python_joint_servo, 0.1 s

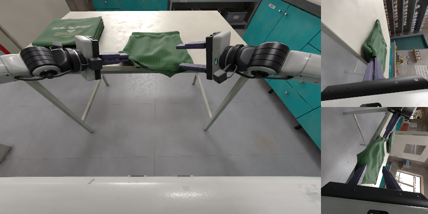R joints 88 60 -93 120 -134 25 -45, 562 -83 868, 68 63 -38, 28 26 93, 60. L joints 96 65 -106 114 -124 14 -56, 590 149 847, 70 -61 -38, 28 -25 93, 4. Torso joints 166. Base. Head 0 55. Camera 142 0 1124, 57 0 -82, 0 -100 0
right.servo_j([1.540, 1.040, -1.620, 2.098, -2.333, 0.442, -0.790])
right.gripper.move(0.060)
left.servo_j([1.670, 1.132, -1.841, 1.983, -2.159, 0.241, -0.978])
left.gripper.move(0.004)
torso.move(0.166)
base.move(0.000, 0.000, 0.000)
head.move(-0.001, 0.958)

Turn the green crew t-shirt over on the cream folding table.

right.servo_j([1.537, 1.044, -1.617, 2.105, -2.337, 0.445, -0.787])
left.gripper.move(0.000)
